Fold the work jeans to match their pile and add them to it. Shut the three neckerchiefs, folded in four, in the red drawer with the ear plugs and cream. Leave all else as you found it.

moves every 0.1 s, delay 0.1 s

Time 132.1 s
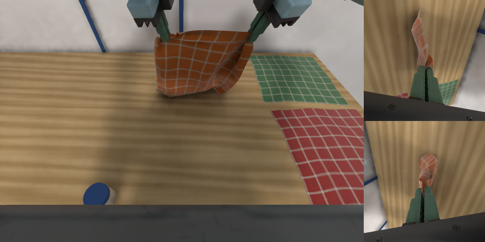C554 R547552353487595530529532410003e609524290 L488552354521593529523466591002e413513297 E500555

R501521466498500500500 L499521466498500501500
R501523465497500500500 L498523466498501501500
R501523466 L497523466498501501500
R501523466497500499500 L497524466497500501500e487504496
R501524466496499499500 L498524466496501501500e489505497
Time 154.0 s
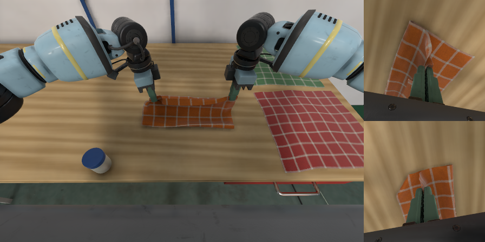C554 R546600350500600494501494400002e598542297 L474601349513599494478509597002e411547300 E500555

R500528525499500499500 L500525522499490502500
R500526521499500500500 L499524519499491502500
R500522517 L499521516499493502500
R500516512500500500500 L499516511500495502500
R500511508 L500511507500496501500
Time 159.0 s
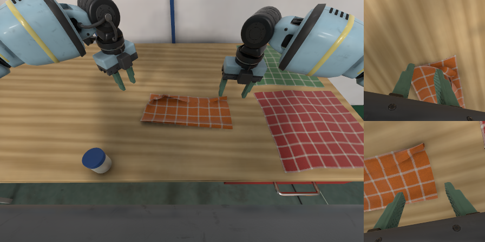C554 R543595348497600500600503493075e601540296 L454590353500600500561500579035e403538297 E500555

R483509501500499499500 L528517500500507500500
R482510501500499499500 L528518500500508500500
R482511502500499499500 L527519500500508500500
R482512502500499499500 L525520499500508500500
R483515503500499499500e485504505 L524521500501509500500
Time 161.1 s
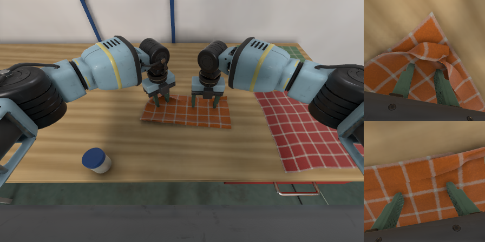C554 R524617357500600501600500496075e578551303 L477617360500600501582499558035e426552303 E500555

R500500518501500500500 L490500517502500500500
R501500517 L490500517
R501500517501500500500 L490500516502500500500
R500500517 L491500516502500500500
R500500518501500500500 L490500516502500500500
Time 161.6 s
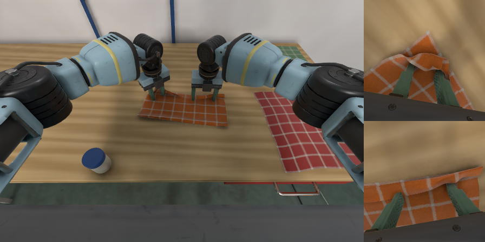C554 R524617366500600502600500496075e569552304 L472617369500600504582498558035e430551303 E500555

R500501518 L490501517502500500500
R500501518502500500500 L490501517502500500500
R501499517 L490499515
R504490510 L491491509
R507480503 L491482503
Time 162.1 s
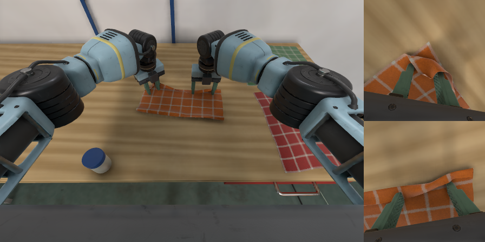C554 R525615374500600503600500496075e559551304 L466615377500600506582496558035e435551303 E500555

R512475498e521484503 L489476499500502500500
R515474494499501500500 L486473496499505500500
R518477486499501501500 L484476490498508500500
R519481477499501501500 L484480484498509501500
R520484473499501501500 L485482481498508501500
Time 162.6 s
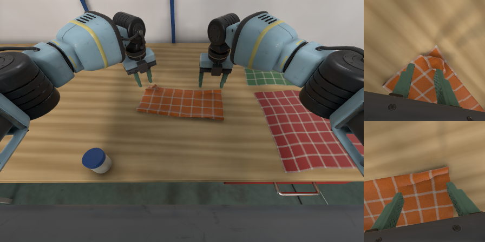C554 R533603369499600503600501494075e577544304 L459603373500600504587498549035e422544303 E500555

R520486471498501501500 L486482481498507500500
R519487470498501501500e540492488 L485484480498506500500
R518487471 L486486480498506500500
R517488473499501501500 L487486482498505500500
R516490476 L488487484498504500500
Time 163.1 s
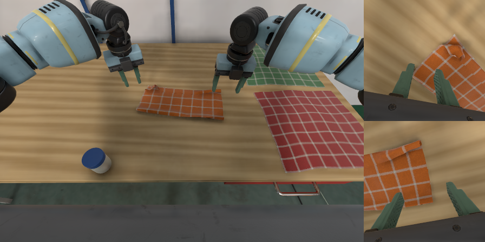C554 R543596353497600501600503493075e598540298 L451594362500600502592499538035e407540299 E500555

R512493482 L491491488498503500500
R508495488 L494494492499502500500
R504497494499500500500 L497497496499501500500
hold
hold
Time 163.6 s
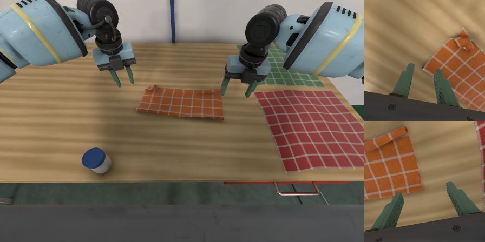C554 R547593347497600501600503492075e604540294 L448591358500600500594500535035e402539297 E500555

hold
B501499500
B507495500
B518488500
B530480500
B539474500
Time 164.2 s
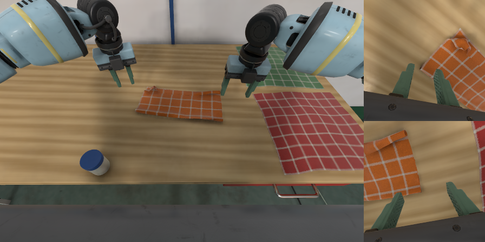C554 R547593348497600501600503492075e606540298 L448590358500600500594500535035e404539300 E500555

B543471500
B542471500
B536475500
B526482500
R499499498500500500500 B514491500
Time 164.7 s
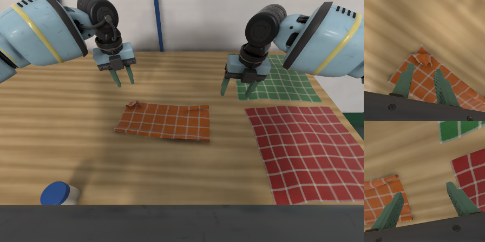C554 R547593347496600500600504492075e604539295 L448591358500600500594500535035e403539297 E500555

R498498497
R498498497
hold
hold
hold
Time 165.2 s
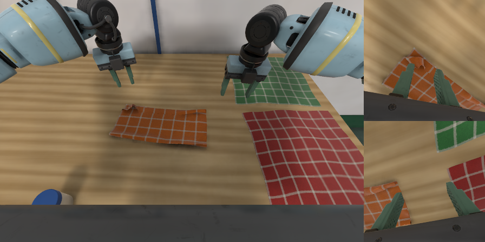C554 R547593347497600500600503492075e604540295 L448591358500600500594500535035e403539297 E500555

hold
hold
R492502496500500500465 L501504497500502500465
R483504493500500499500 L502509494500503500500
R474507489 L502514490500505500500
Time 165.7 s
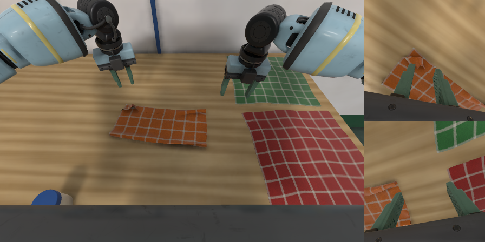C554 R545594346497600500600503492062e602540295 L449592357500600500594500533018e402540297 E500555

R468508486500499499500 L502516489500506500500
R467510486500499499500 L503517489500507500500
R468511486500499499500 L503517490500507500500
R469513486500499499500e480503508 L501518492500507500500
R469514486 L499518494500507500500
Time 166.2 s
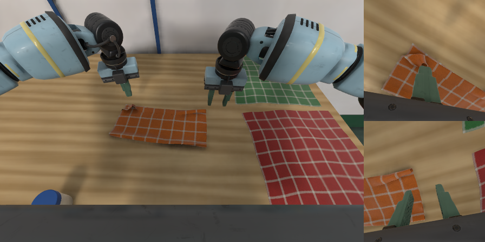C554 R528599339499600500600501494040e592543300 L450601352500600500598500522000e399544295 E500555

R469515486 L498517496500506500500
R471517486500499499500 L497517497500505499500
R474520488 L495517498500505499500
R477523490500499500500 L492519497500505500500
R484523494 L492518497
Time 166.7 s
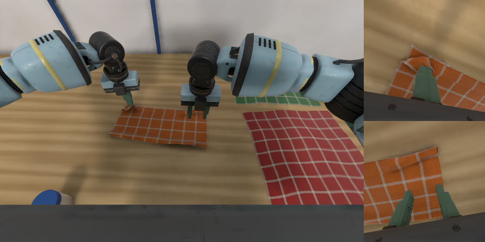C554 R512609332501600500600499495040e581549303 L448611350500600500599500511000e396549293 E500555

R492520498 L493515498
R498515500500500501500 L495511499
R499511500e499503500 L495507499
R500506500
L499502500
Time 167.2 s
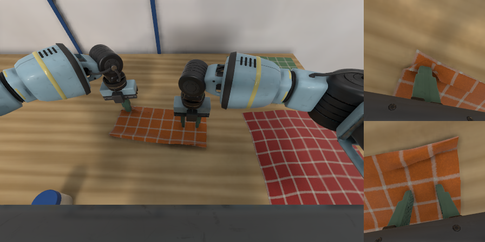C554 R509618331500600500600500495040e579552303 L445617349500600500600500509000e395551292 E500555

hold
hold
L494502500
L490502501
L488502501
